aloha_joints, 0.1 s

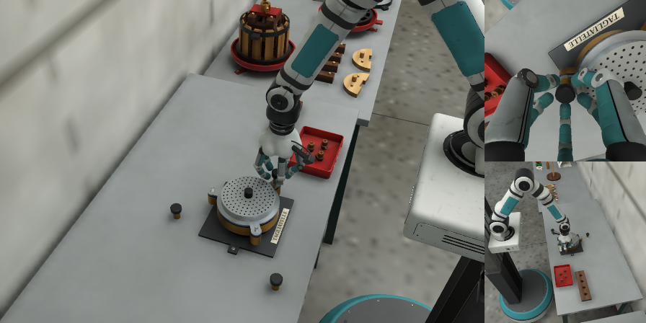R joints -1 33 123 -1 24 -7, 485 4 111, 0 0 -100, 99 15 0, 37, tips 0 -26 147, 26 -9 146, 16 22 146, -16 22 147, -25 -8 147. Torso joints 833. Base. Camera 230 870 1010, 27 -67 -69, -92 -39 2
[-0.010, 0.568, 2.155, -0.009, 0.416, -0.129, 0.23, 0.000, -0.026, 0.147, 0.026, -0.009, 0.146, 0.016, 0.022, 0.146, -0.016, 0.022, 0.147, -0.025, -0.008, 0.147, 0.833, 0.000, 0.000, 0.000]

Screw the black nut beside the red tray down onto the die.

[-0.010, 0.568, 2.154, -0.011, 0.417, -0.211, 0.17, 0.000, -0.021, 0.147, 0.022, -0.007, 0.146, 0.013, 0.018, 0.146, -0.013, 0.018, 0.147, -0.020, -0.007, 0.147, 0.833, 0.000, 0.000, 0.000]
